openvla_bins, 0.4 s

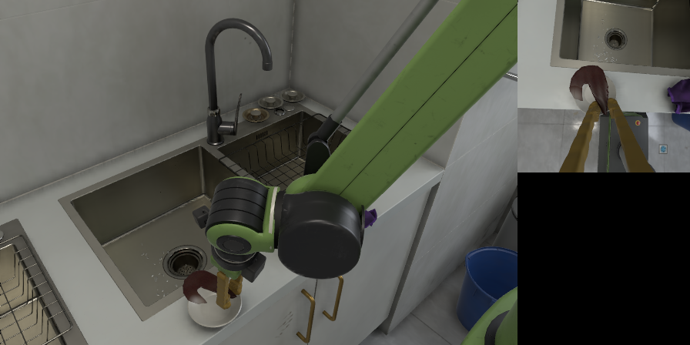R -51 210 739, -10 61 79, 57 -61 55, 15. Camera 865, 1 -79 -62

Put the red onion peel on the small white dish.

128 140 138 128 128 128 69
